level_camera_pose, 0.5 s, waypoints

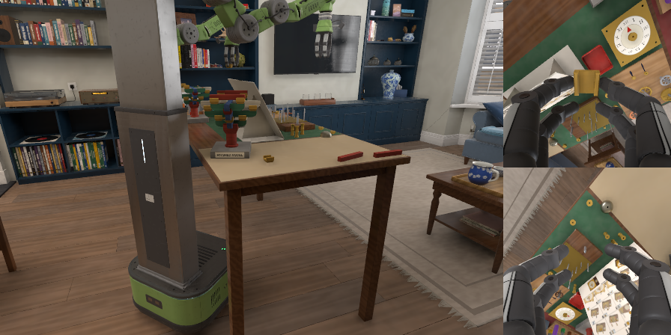R 343 -41 1532, 0 100 0, -43 0 -90, 43, tips 18 -30 147, 18 29 147, -18 29 147, -18 -29 147. L -109 -2 1767, 0 100 0, 27 0 96, 27, tips 18 20 147, 18 -23 147, -18 -18 146, -18 20 146. Base. Camera 1158, 0 33 94, 100 1 0
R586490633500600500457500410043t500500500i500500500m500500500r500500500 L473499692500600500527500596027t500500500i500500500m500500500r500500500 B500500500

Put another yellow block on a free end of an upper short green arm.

R586490633500600500458500409043r500501500 L467503694500600500517500599012t500493498i500510497m500506498r500494498
